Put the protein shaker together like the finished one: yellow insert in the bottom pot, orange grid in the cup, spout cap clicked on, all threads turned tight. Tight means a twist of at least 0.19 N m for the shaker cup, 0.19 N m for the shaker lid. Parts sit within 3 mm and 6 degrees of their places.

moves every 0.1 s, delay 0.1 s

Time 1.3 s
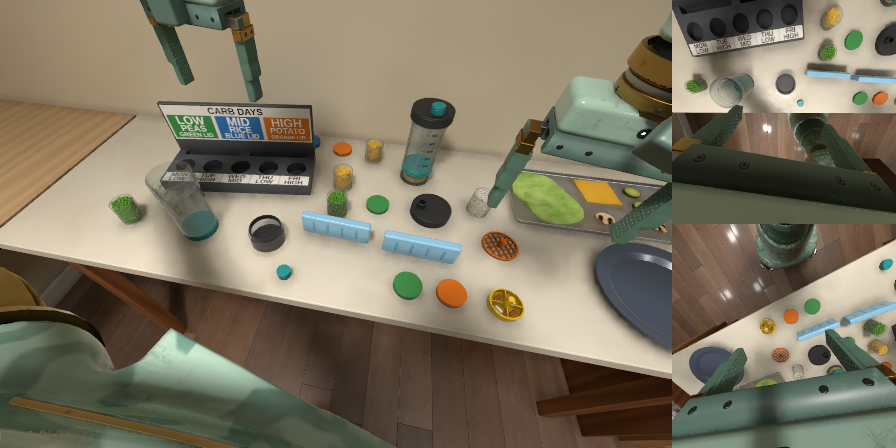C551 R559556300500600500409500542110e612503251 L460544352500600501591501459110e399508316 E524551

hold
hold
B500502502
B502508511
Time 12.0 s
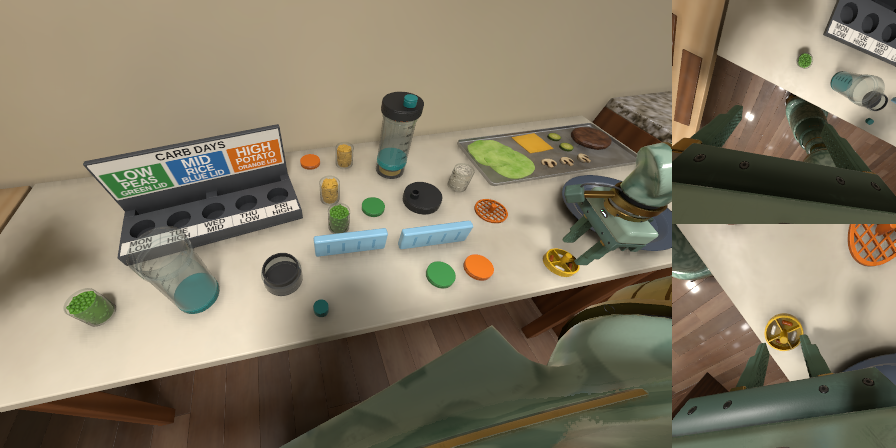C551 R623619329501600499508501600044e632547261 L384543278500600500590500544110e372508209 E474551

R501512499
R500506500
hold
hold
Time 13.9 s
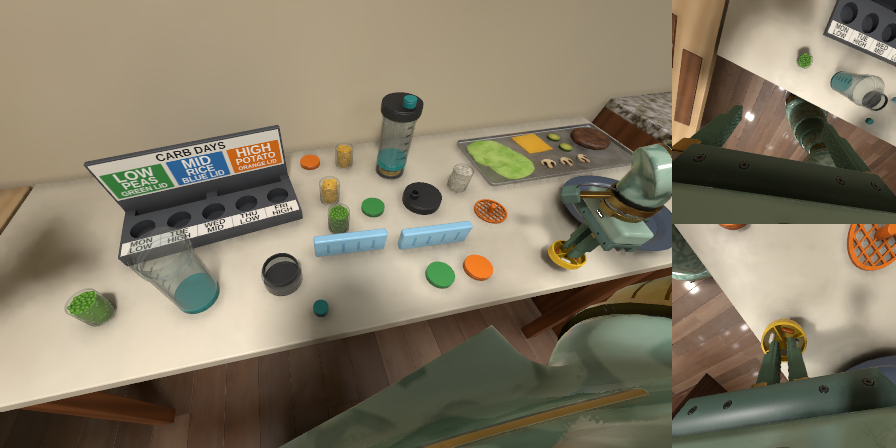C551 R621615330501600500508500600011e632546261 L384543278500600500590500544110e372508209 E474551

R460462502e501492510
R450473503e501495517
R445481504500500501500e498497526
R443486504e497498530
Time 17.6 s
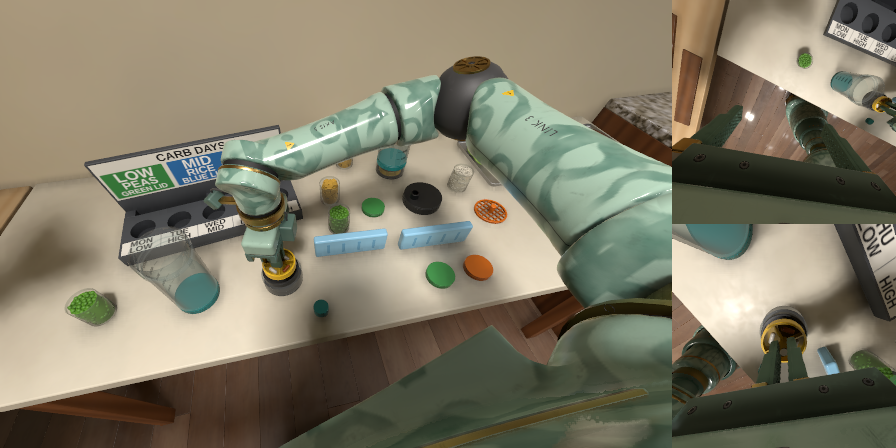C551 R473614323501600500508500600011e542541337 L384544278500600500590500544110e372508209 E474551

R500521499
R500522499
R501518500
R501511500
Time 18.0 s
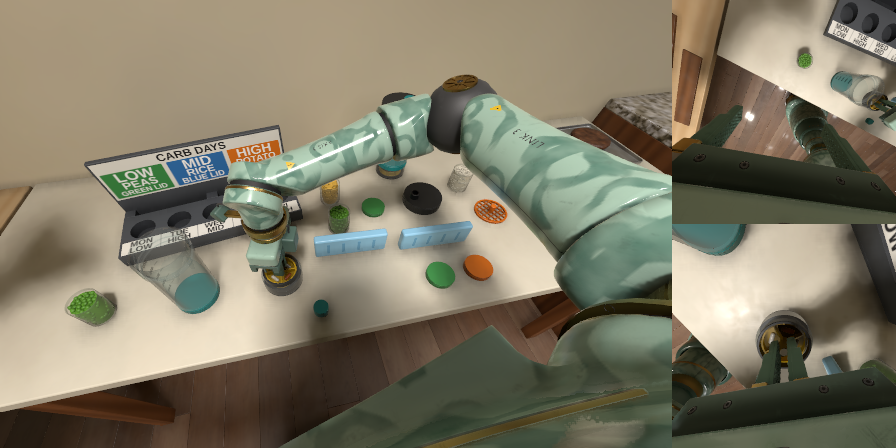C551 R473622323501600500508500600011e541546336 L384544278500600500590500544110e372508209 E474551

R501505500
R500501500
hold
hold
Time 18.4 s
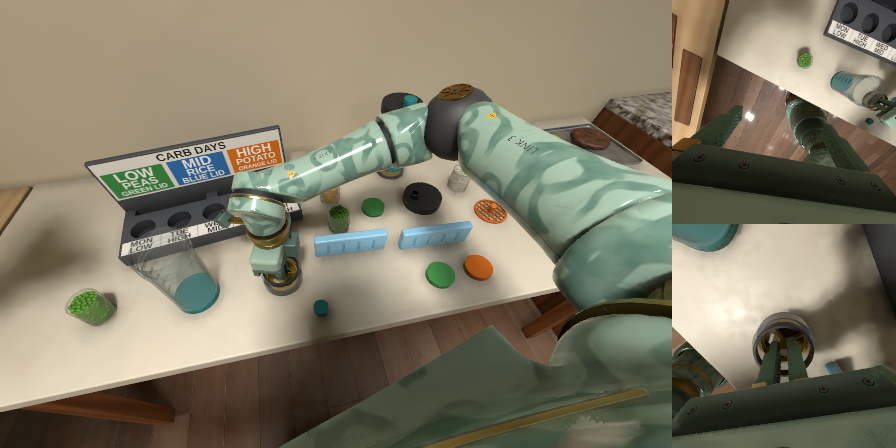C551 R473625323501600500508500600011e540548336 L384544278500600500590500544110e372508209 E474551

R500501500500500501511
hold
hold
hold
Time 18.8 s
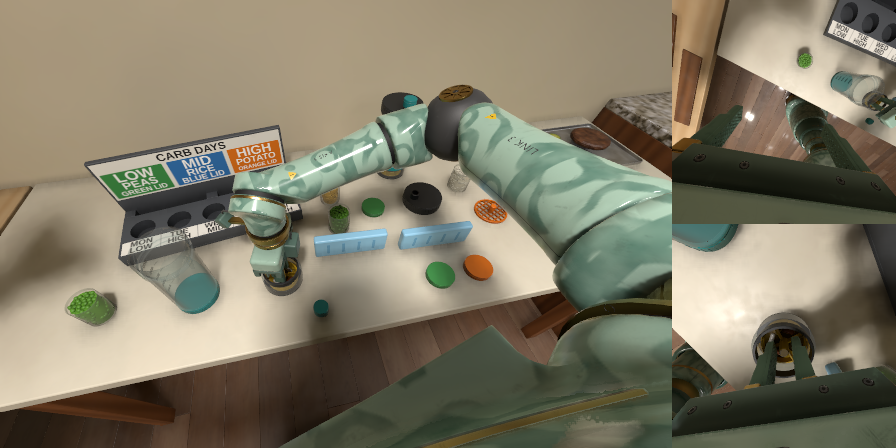C551 R473625323500600500508500600022e541548336 L384544278500600500590500544110e372508209 E474551

R500494499
R500487499
R502474500
R505460501
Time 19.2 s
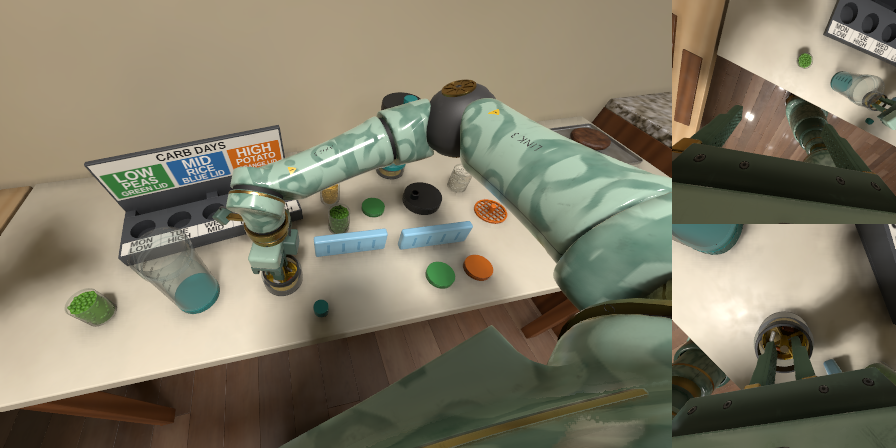C551 R473622323500600500508500600022e541547336 L384544278500600500590500544110e372508209 E474551

R515457506500499500522
R531466511500498499500
R545480516500497499500
R552491519500497499500
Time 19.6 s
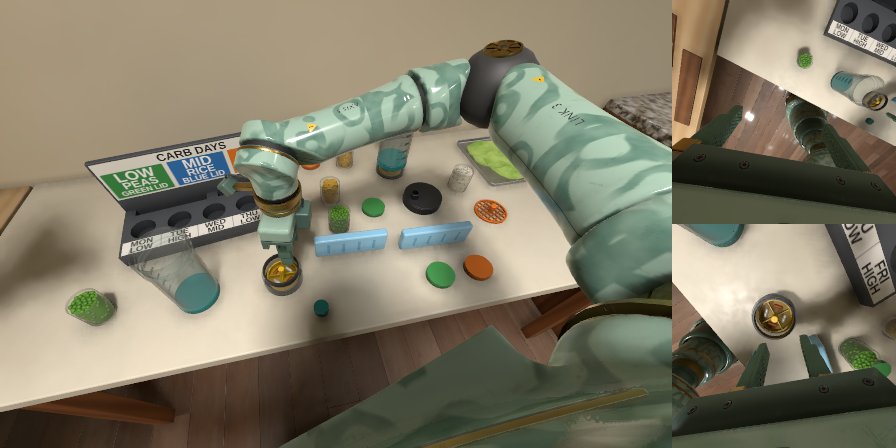C551 R482607326500600500506500600044e549537338 L384544278500600500590500544110e373508209 E474551

R554498520500497500500
R554500520500497500500
R554500520500497499500
R555500520500497499500
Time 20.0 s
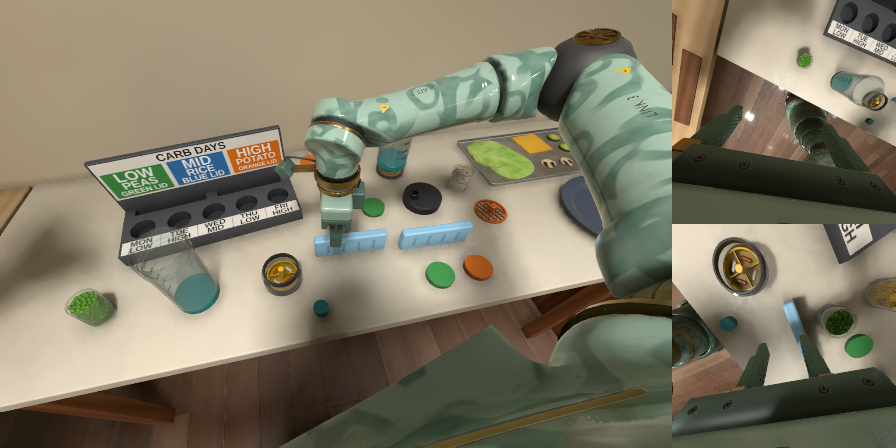C551 R504605334499600500501500600044e572534336 L384544278500600500590500544110e372508209 E474551

R554500520500496499500
R554500520500497499500
R554500519500497499500
R554500519500497499500
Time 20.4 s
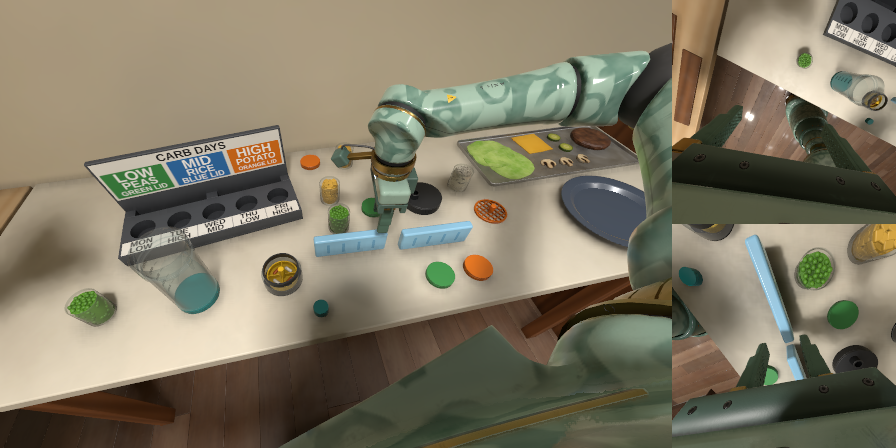C551 R526605342500600500497500600044e592533328 L384544278500600500590500544110e372508209 E474551

R554501519500497499500
R554502520500497499500
R554502520500497499500
R554503520500497499500
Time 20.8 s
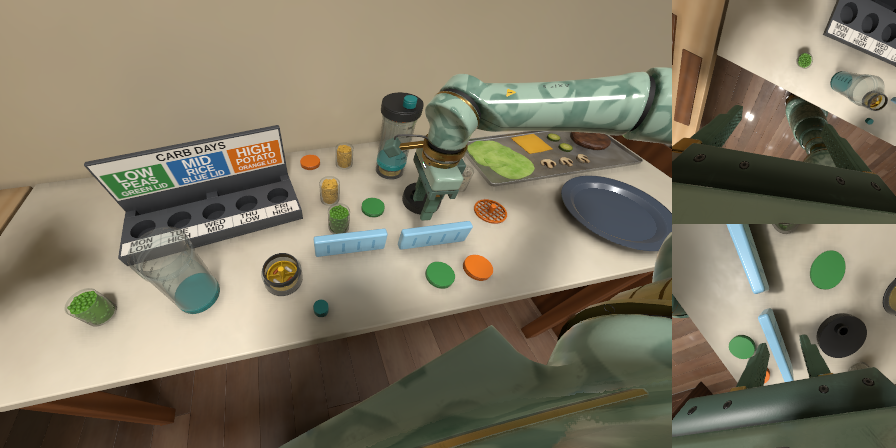C551 R549606350500600499492501600044e608534317 L384544278500600500590500544110e372508209 E474551

R554504520501497499500
R554504519501497499500
R553505519500497499500
R553505520500496499500
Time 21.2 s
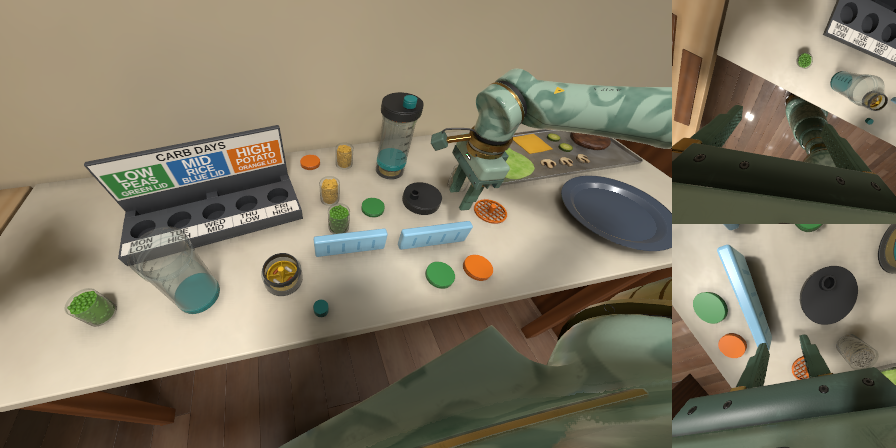C551 R571608358500600500488500599044e617536307 L384543278500600500590500544110e372508209 E474551

R552506519
R551506519500497500500
R543506516500497500500
R531505512
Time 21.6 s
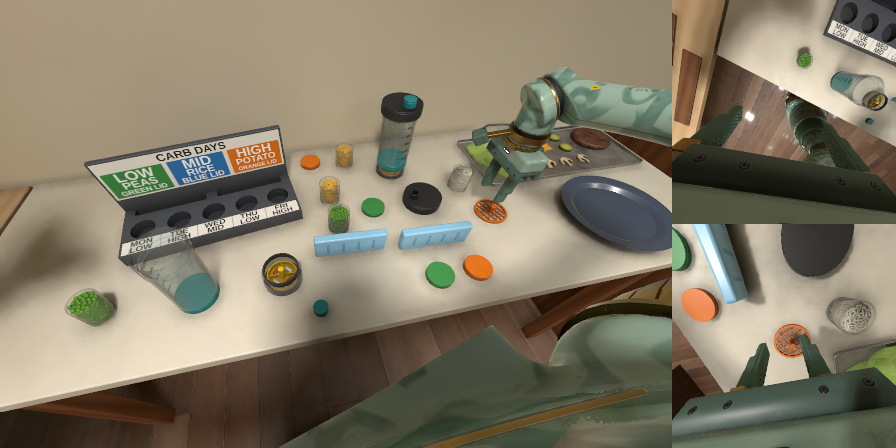C551 R593610366500600499483501599044e620537302 L384543278500600500590500544110e372508209 E474551

R517502507501499499500
hold
R501500500
hold
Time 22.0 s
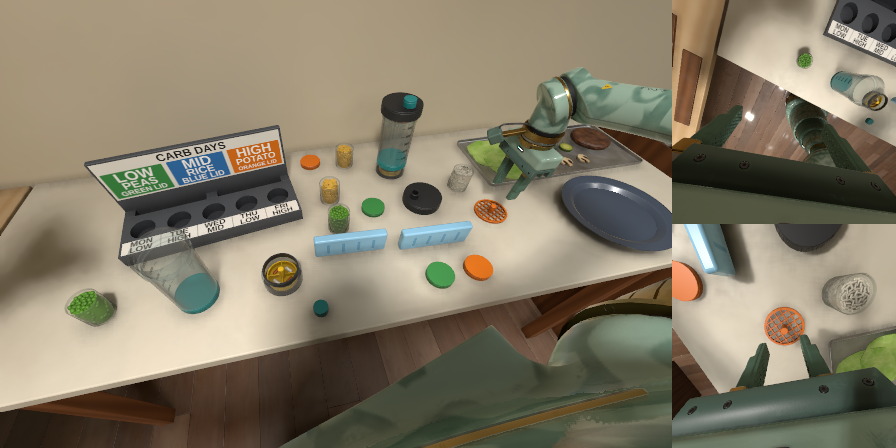C551 R599611368500600500482500598044e620537302 L384544278500600500590500544110e372508209 E474551

hold
R500510500
R501521501
R501529501499500500500
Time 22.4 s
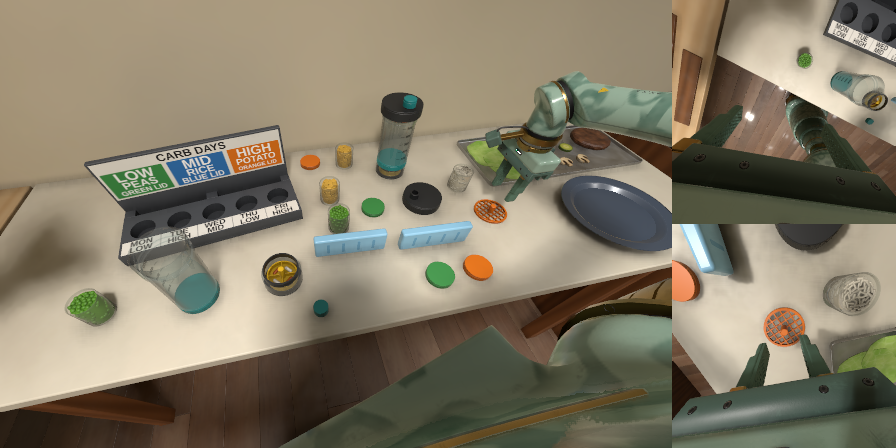C551 R599614368500600500482500598044e620537303 L384543278500600500590500544110e372508209 E474551

R501530500e493501512
R500526499
R499518500
R500512500
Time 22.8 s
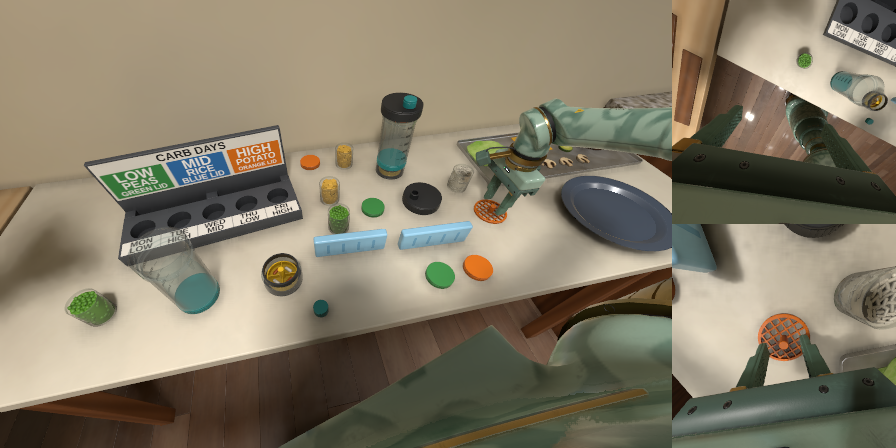C551 R599626369501600499482501598044e617538307 L384544278500600500590500544110e372508209 E474551

R500506500
R500502500
hold
hold
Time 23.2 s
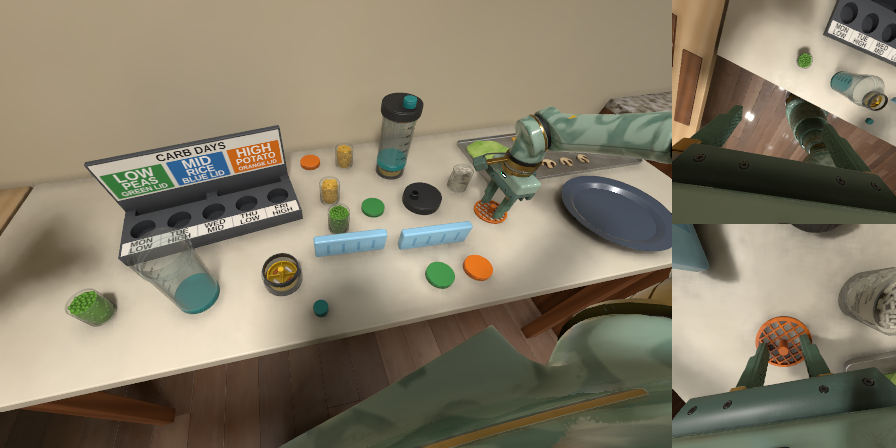C551 R599628369501600499482501598044e616539308 L384544278500600500590500544110e372508209 E474551

R500500499500500500460
R501500499500500500460
R501500499500500500471
R500499500
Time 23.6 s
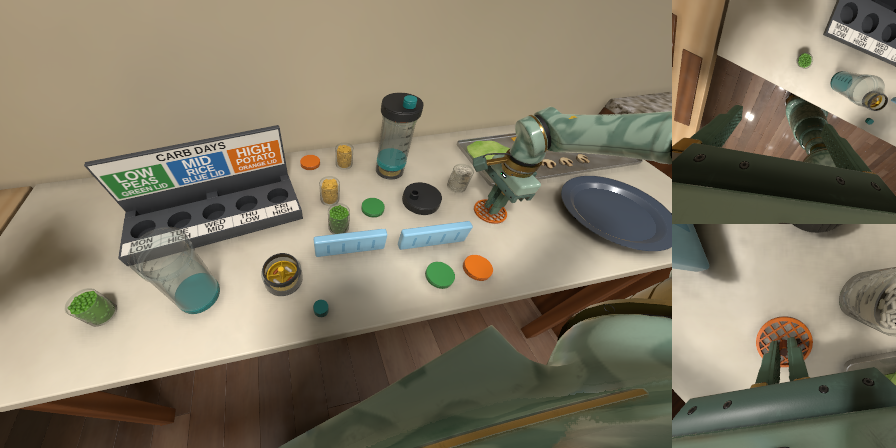C551 R599629368501600499482501598012e616539308 L384544278500600500590500544110e372508209 E474551

hold
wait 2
R500491499
R499480499
R494465497
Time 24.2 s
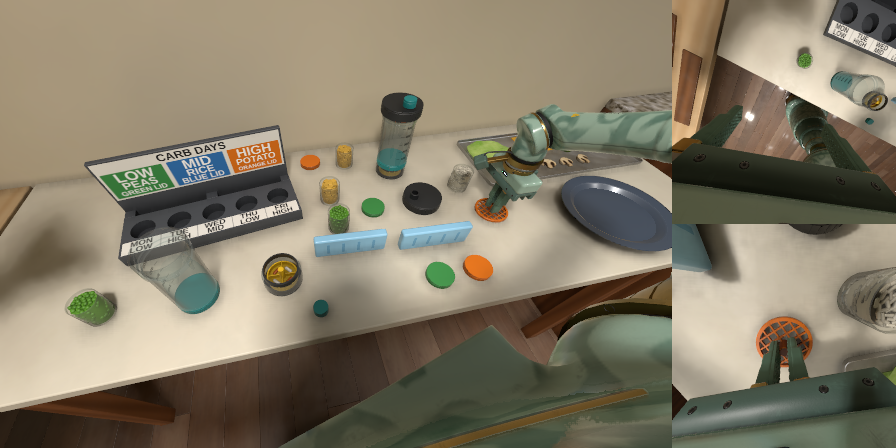C551 R599626368501600499482501598012e617539307 L384544278500600500590500544110e372508209 E474551

R488455495
R476453491
R466458487
R457467484500500500500
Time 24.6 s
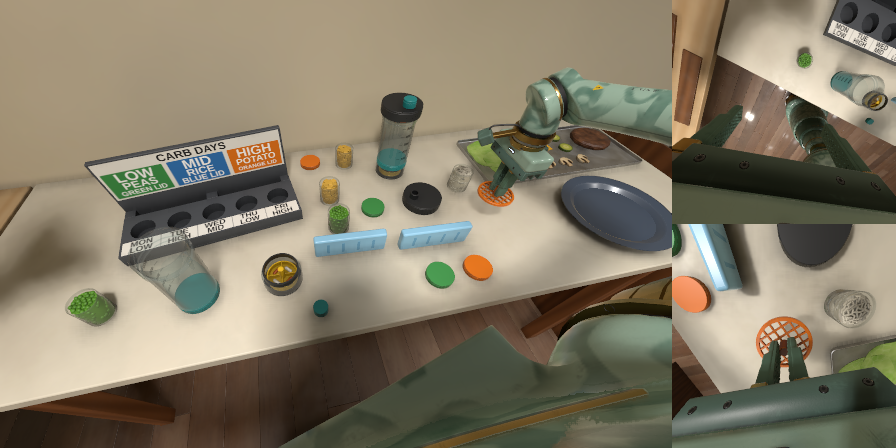C551 R592609366500600500482500598012e620537303 L384544278500600500590500544110e372508209 E474551

R451475482
R448480481
R447482481
R447482481
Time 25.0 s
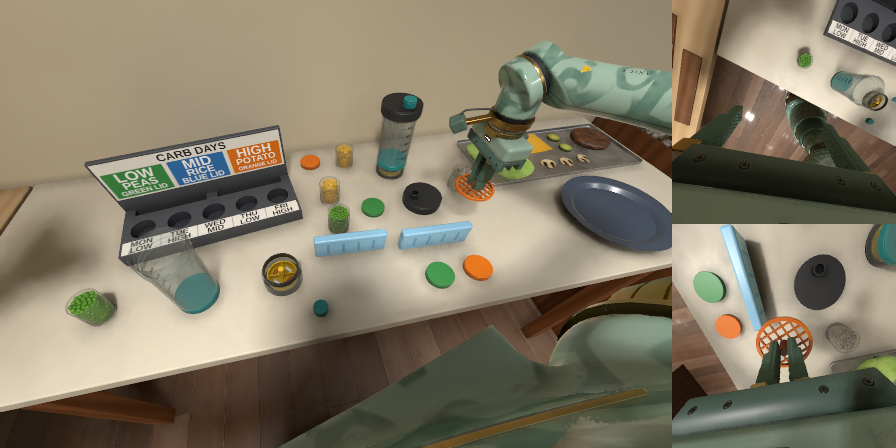C551 R572598359501600500482500598012e619535304 L384544278500600500590500544110e372508209 E474551

R447482481e483488521
R446483480e480486523
R446484480e476486525
R447485480499500501500e473488526
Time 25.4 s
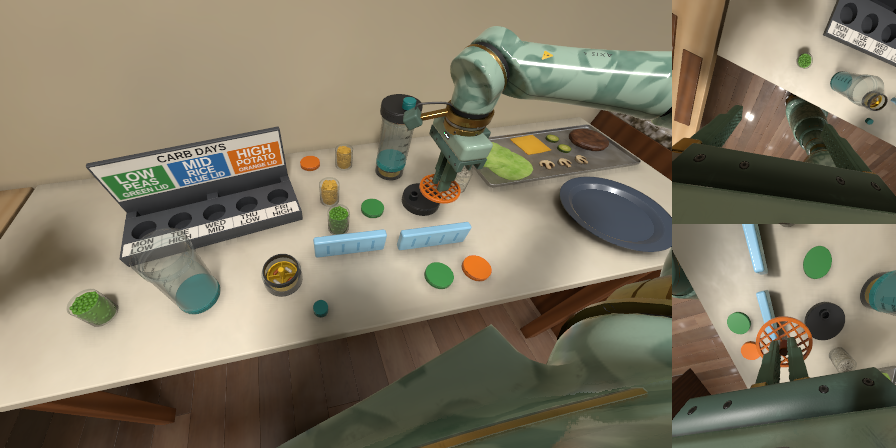C551 R550592352501600500482500598012e612532313 L383544278500600500590500544110e372509209 E474551

R447485481
R446487480
R446488480
R446489479
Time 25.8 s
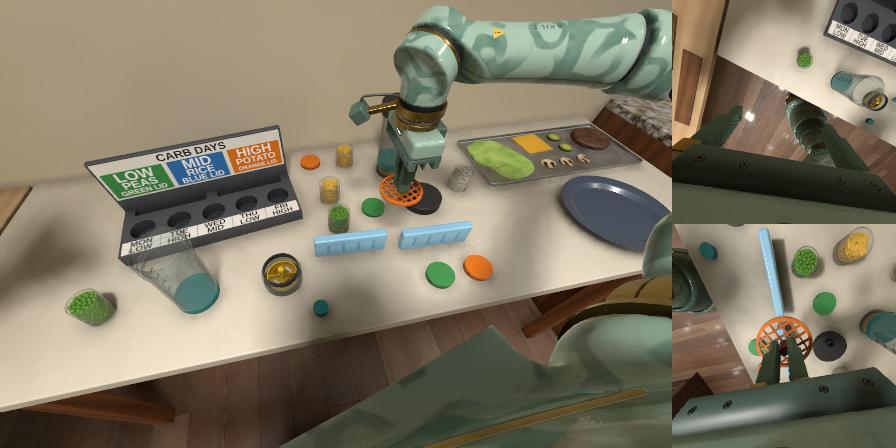C551 R528585343501600499482501598012e599526324 L384544278500600500590500544110e372508209 E474551

R445490480
R445492480
R445493480
R445494480
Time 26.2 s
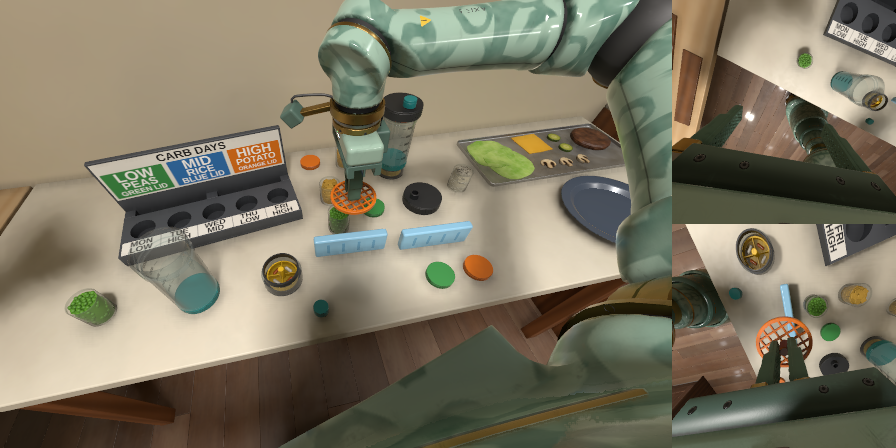C551 R505582336501600499482501598012e579523333 L384544278500600500590500544110e372508209 E474551

R445495480
R445497480
R445498480
R444498480
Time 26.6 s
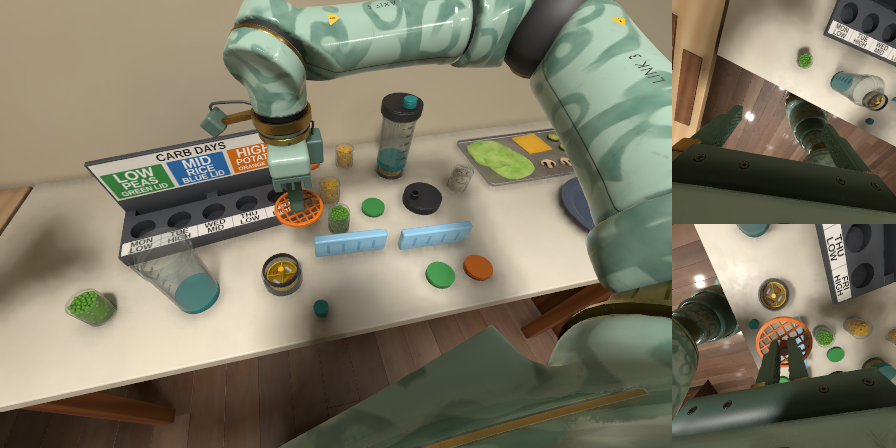C551 R483580328502600499482501598012e556521337 L384544278500600500590500544110e372508209 E474551

R444498480
R445499480
R445499480500500502500
R446499480
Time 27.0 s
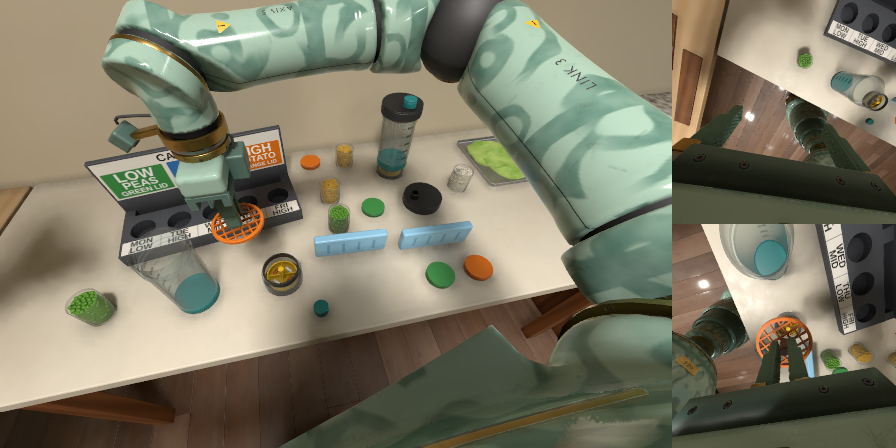C551 R460579319502600499482501598012e533521333 L384544278500600500590500544110e372508209 E474551

R449499482
R461499486
R474499491
R487500496
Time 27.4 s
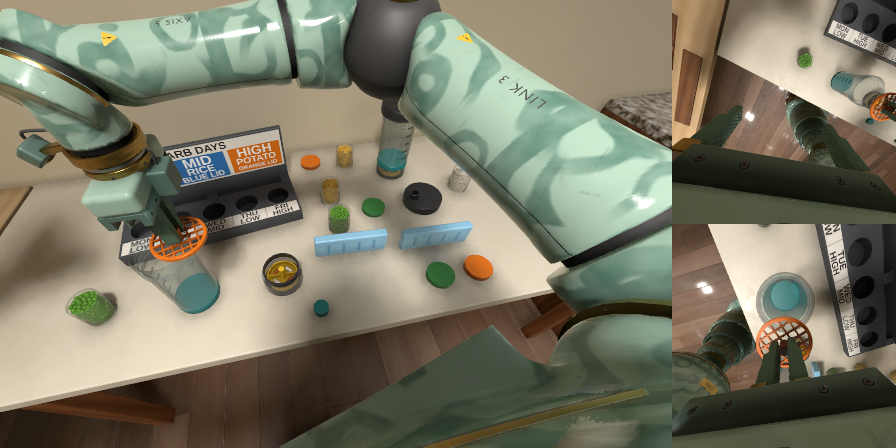C551 R442579313501600499482501598012e514521325 L384544278500600500590500544110e373508209 E474551

hold
hold
hold
R489502503
R479505505
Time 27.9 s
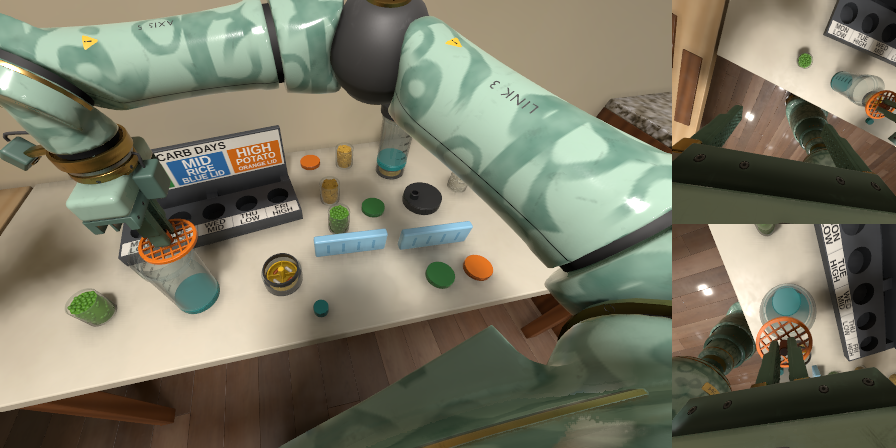C551 R439579312500600500482500598012e511522323 L384544278500600500590500544110e372508209 E474551

R478507504501500499500
R484508503
R492510502
R498513501500500501500
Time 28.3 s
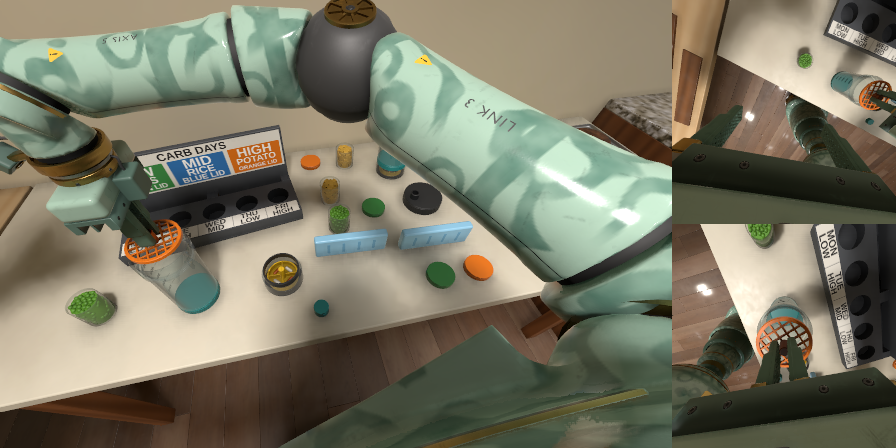C551 R431582314501600500482500598012e503523317 L384544278500600500590500544110e373508209 E474551

R500514500
R500515500
R500514500
R501513500
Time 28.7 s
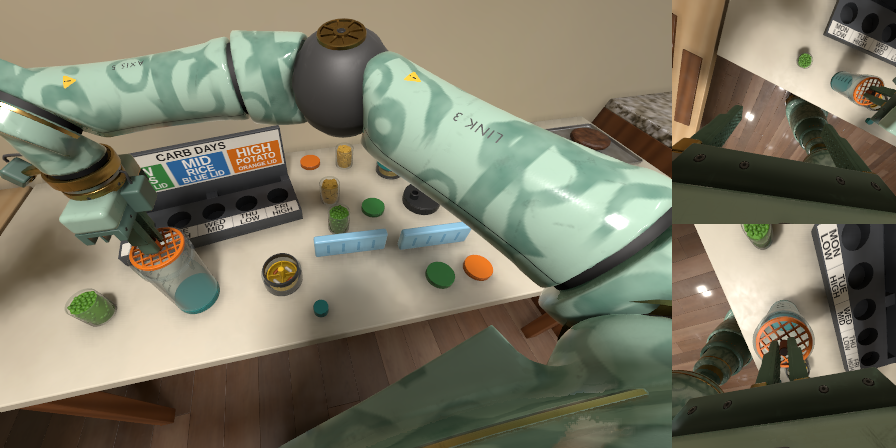C551 R430588314500600500482500598012e502527317 L384544278500600500590500544110e372508209 E474551

R501510500
R500506500
R500503499
hold
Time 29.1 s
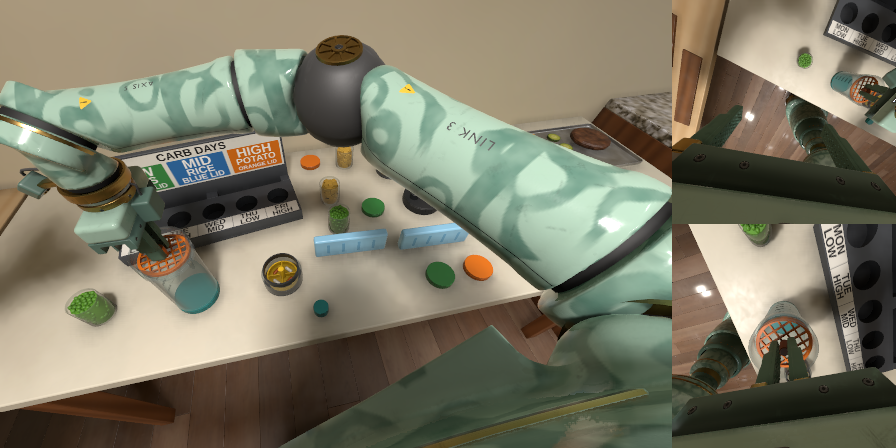C551 R430592314500600500482500598012e502530317 L384544278500600500590500544110e372508209 E474551

hold
hold
R501500500500500500514
hold
hold
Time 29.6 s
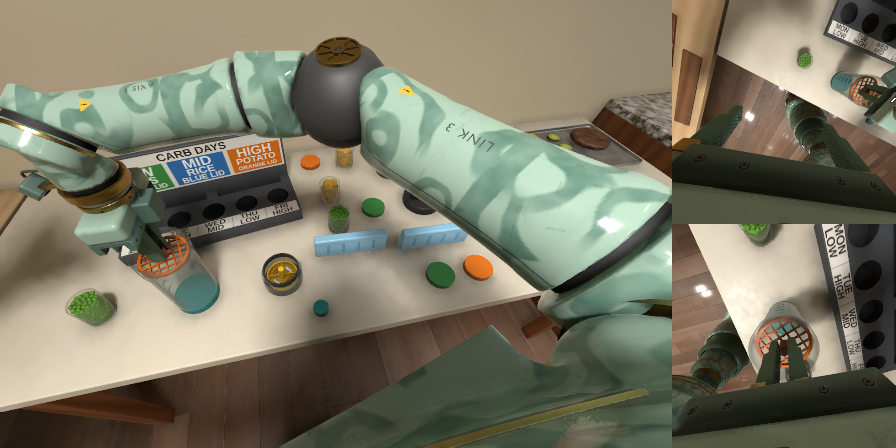C551 R430592314501600500482500598023e502530317 L384544278500600500590500544110e372508209 E474551

hold
R500495500
R500488500
R502476499
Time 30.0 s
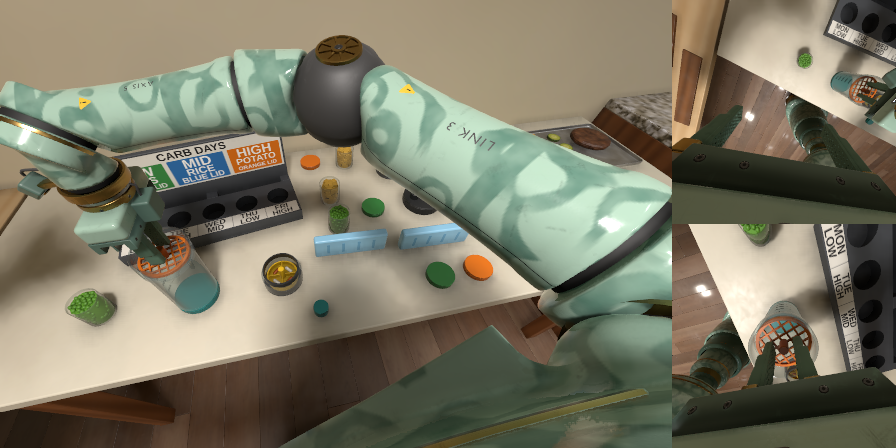C551 R431591314501600500482500598026e502530317 L384544278500600500590500544110e372508209 E474551

R507463498500502500500
R518468497500506500530
R534490495500512500500
R545511494500516500500
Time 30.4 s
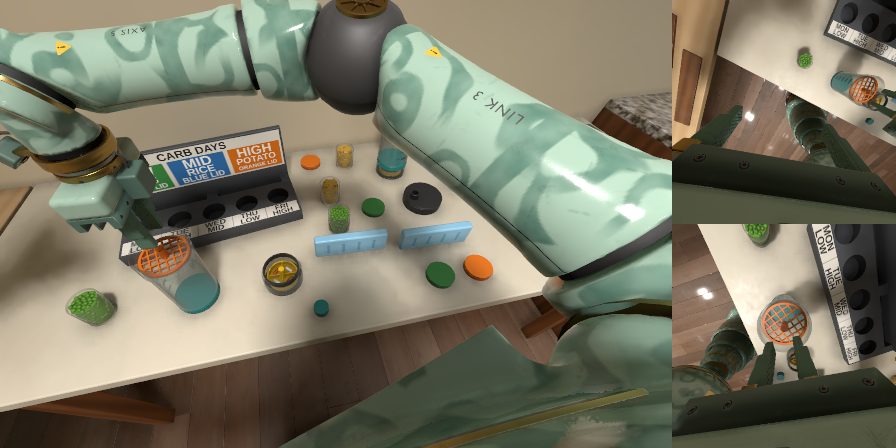C551 R435580314500600500488500599040e506522319 L384544278500600500590500544110e373508209 E474551

R549522494500517500500
R548527494499517500500e538522524
R547528493499517499500
R547529493499517499500
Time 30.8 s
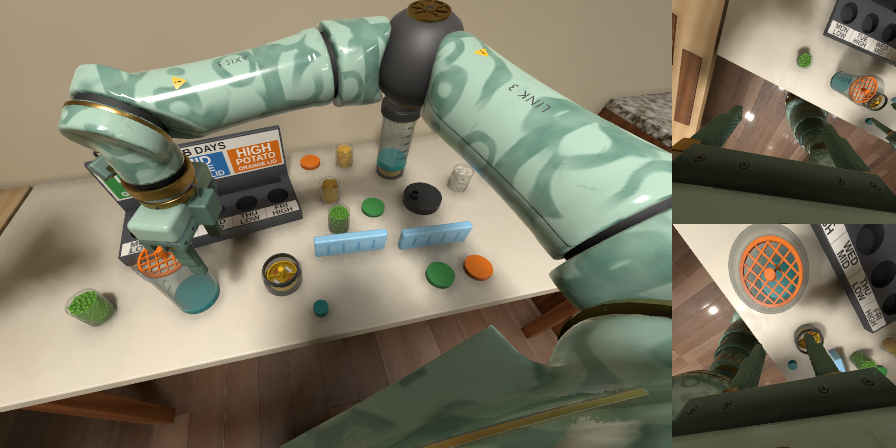C551 R455589311500600500512500599056e522526330 L384544278500600500590500544110e372509209 E474551

R547528493500517500500
R547528493500517500500
R547528493500516499500
R546528493499516499500
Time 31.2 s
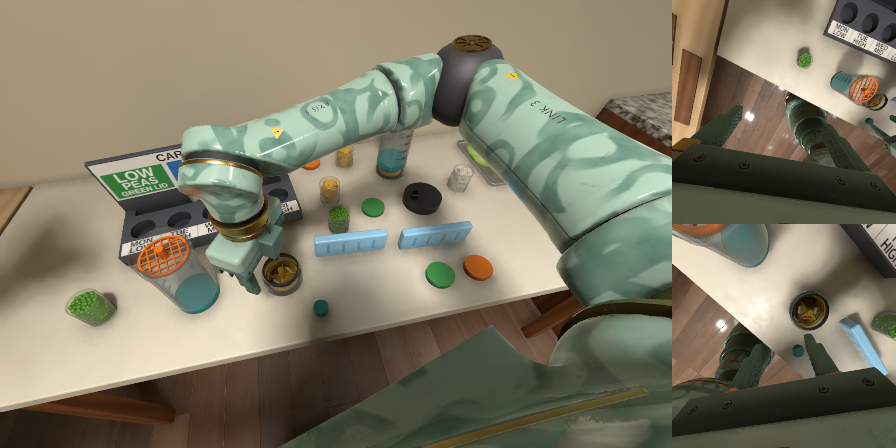C551 R474600308500600500536500593056e538535336 L384544278500600500590500544110e372508209 E474551

R544527494499516500500
R537522495500513500500
R527515496500509499500
R515508497500505499500
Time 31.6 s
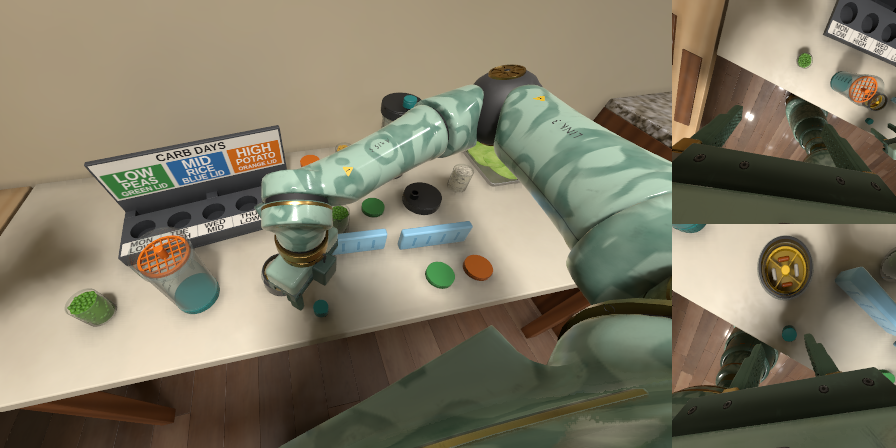C551 R491611306500600500554500584056e553543338 L384544278500600500590500544110e372509209 E474551

R506503498
hold
R500500500500500500500
hold
R501507500
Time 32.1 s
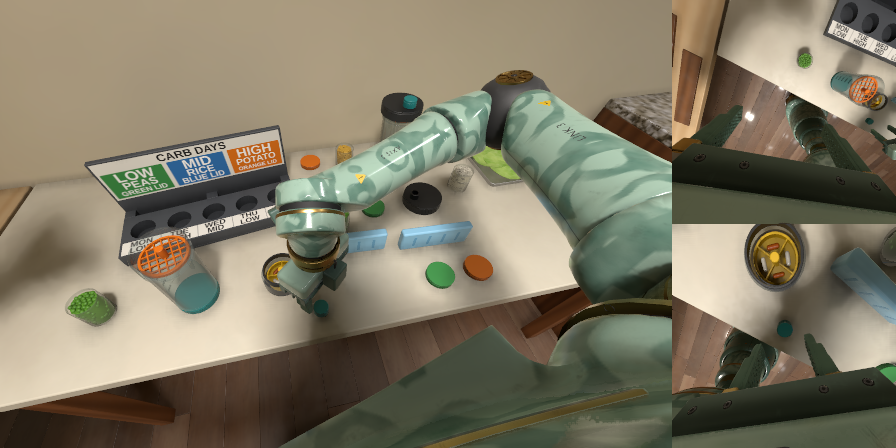C551 R494612305500600500557500583056e557545338 L384544278500600500590500544110e372508209 E474551

R502519500
R502529500500500499500
R501532500
R500529500
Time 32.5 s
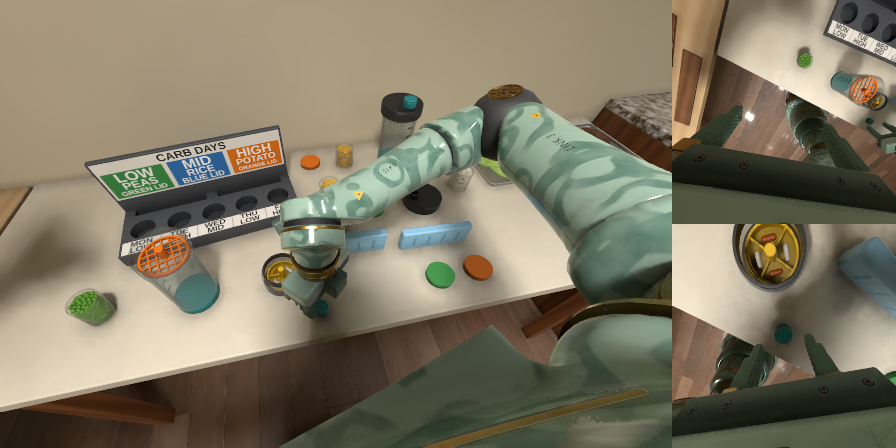C551 R494621305501600500556500583056e557549337 L384544278500600500590500544110e372508209 E474551

R500523500
R500515500
R500508499
R500504500
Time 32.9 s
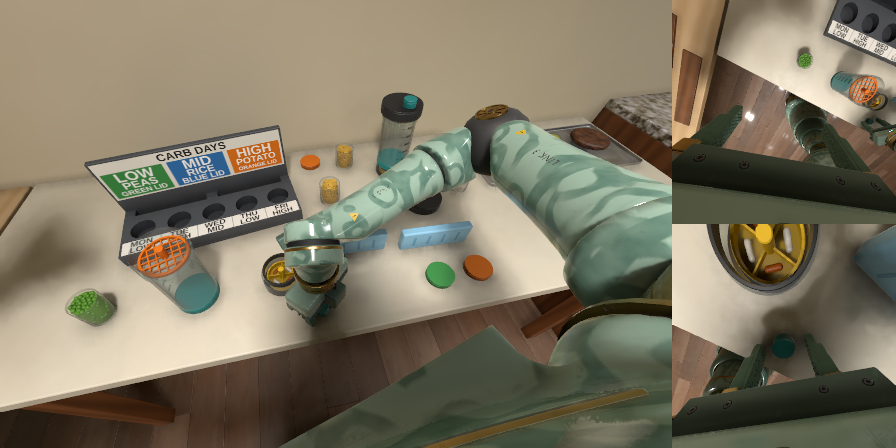C551 R494630305501600500556499583056e556555336 L384544278500600500590500544110e372508209 E474551

hold
hold
R501499499500500500460
R500499499500500500460
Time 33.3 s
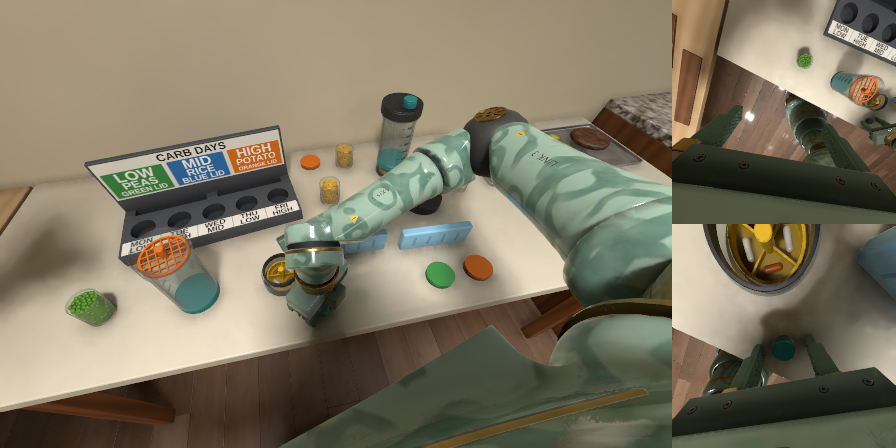C551 R494630305501600500556499583056e556556335 L384544278500600500590500544110e372508209 E474551

R500500500500500500460
R500500500500500500490
R501500500500500500490
R501500500500500500490
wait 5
R500492500
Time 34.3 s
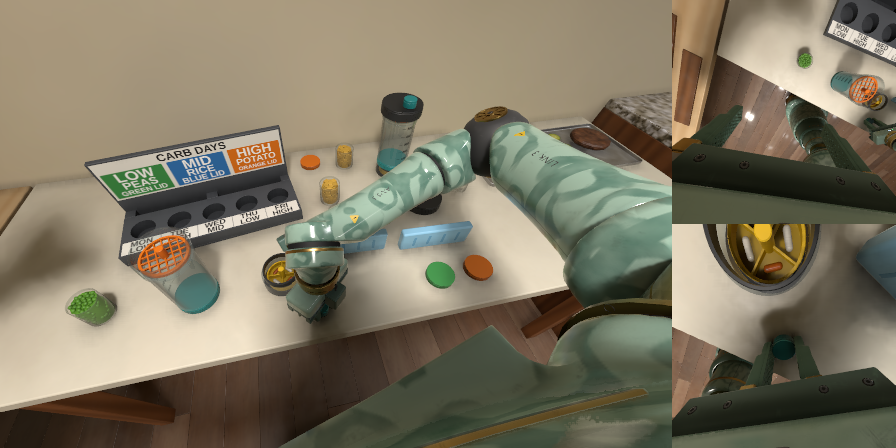C551 R494630305501600500556500583028e556556336 L384544278500600500590500544110e372508209 E474551

R501482501500501500500
R504467505500503500500
R509457510500506500500
R518458520500512500500
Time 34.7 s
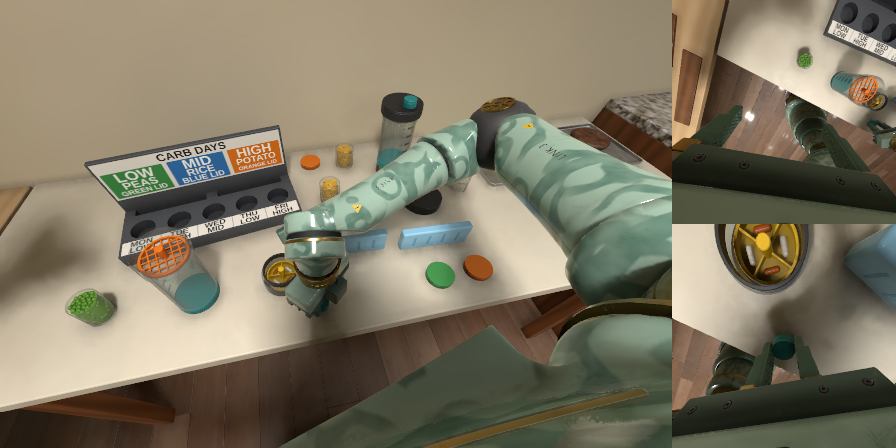C551 R495623306501600500558500581028e558551336 L384544278500600500590500544110e372508209 E474551

R526466530500518500500
R532477538500523500500
R534487542500525500500
R536494543500526499500
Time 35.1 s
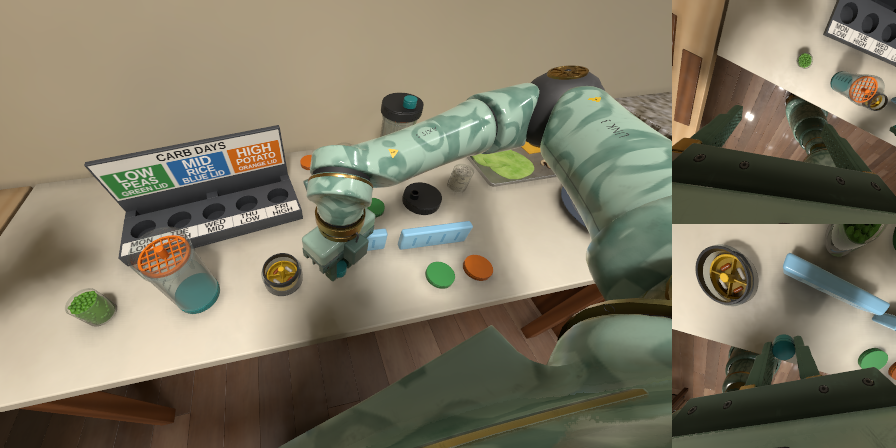C551 R504609318500600500575500566028e573543336 L384544278500600500590500544110e372509209 E474551

R536496544501526499500
R536498543501526499500
R536499543501526500500
R536501544500526500500
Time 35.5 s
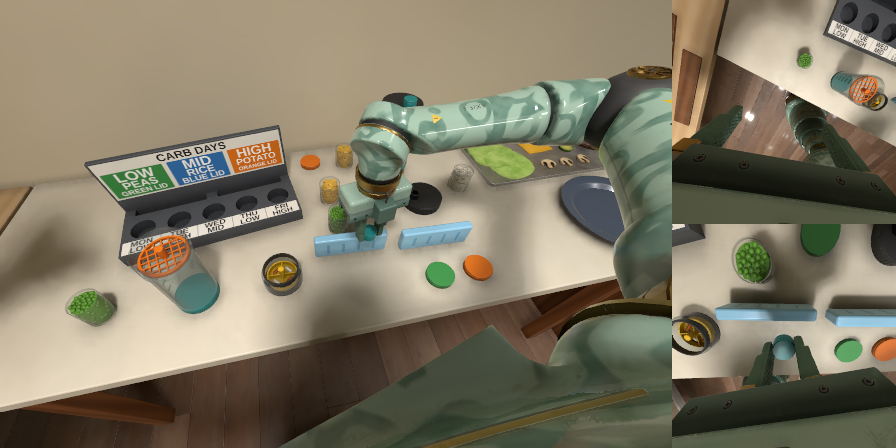C551 R519607336501600500594499533028e590541330 L384544278500600500590500544110e372508209 E474551

R536503544500526500500
R535505543501526499500
R535507542501526499500
R534509541501525500500
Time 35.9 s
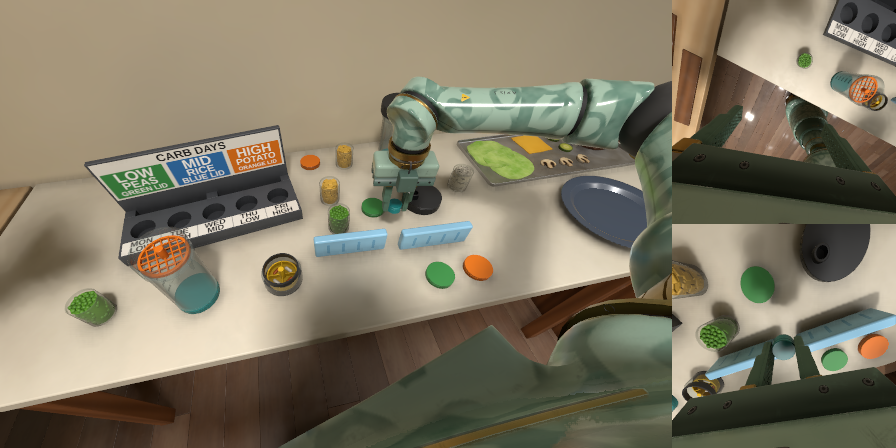C551 R534608354501600499600499495028e598541324 L384544278500600500590500544110e372508209 E474551

R532510539501523500500
R524509530501518500500
R515507519501512500500
R506504509501506499500
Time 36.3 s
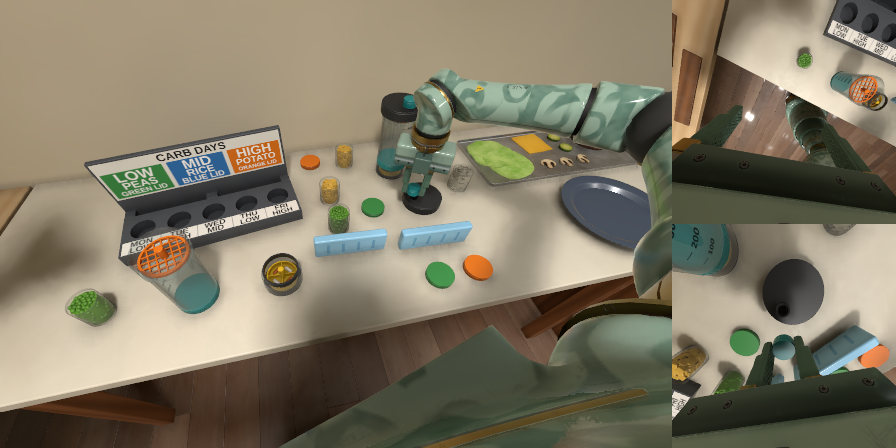C551 R547612369500600499593499463028e600543323 L384544278500600500590500544110e372508209 E474551

hold
hold
R500499499
hold
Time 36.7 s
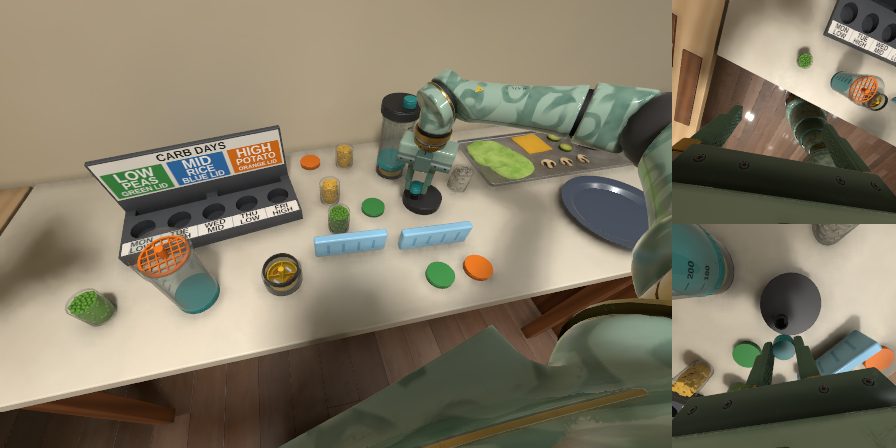C551 R549613371501600500591499459028e600543323 L384544278500600500590500544110e372508209 E474551

hold
hold
R500499499
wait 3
R503503506
R506506513
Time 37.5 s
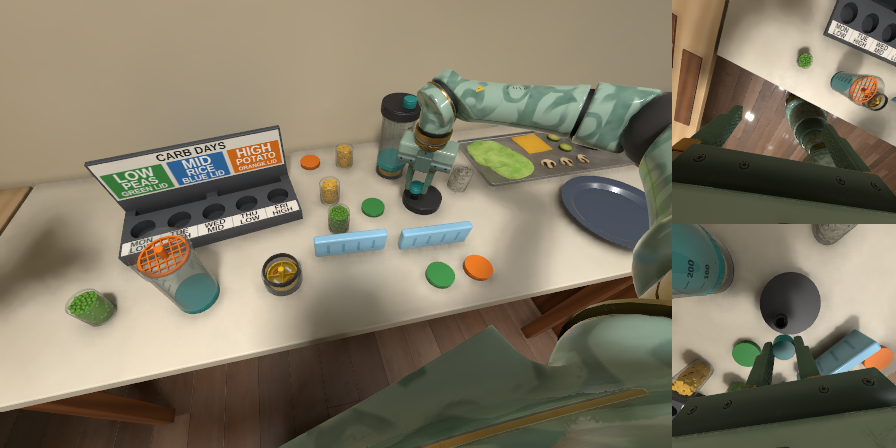C551 R549613371501600500591499459028e600543323 L384544278500600500590500544110e372508209 E474551

R507507513
R505507510
R503509505500500500500
R501512501
